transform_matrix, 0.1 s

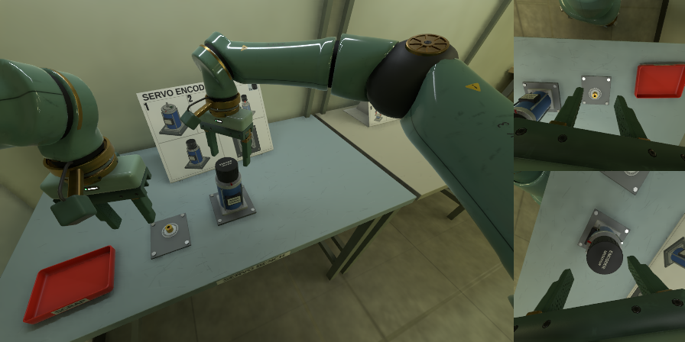R 546 -23 1048, -2 0 -100, 60 80 -1, 82. L 391 164 1056, 1 -1 -100, 0 100 -1, 48. Base. Camera 155 -14 1357, 71 -14 -69, -19 -98 0
right matrix: -0.799 0.601 -0.017 0.546 0.601 0.799 -0.005 -0.023 0.011 -0.014 -1.000 1.048; gripper: 0.082
left matrix: -1.000 -0.003 0.009 0.391 -0.003 1.000 -0.011 0.164 -0.009 -0.011 -1.000 1.056; gripper: 0.048
base: 0.000 0.000 0.000

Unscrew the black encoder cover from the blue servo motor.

right matrix: -0.799 0.601 -0.014 0.547 0.601 0.799 -0.002 -0.009 0.010 -0.010 -1.000 1.018
left matrix: -1.000 -0.002 0.003 0.381 -0.002 1.000 -0.006 0.174 -0.003 -0.006 -1.000 1.057
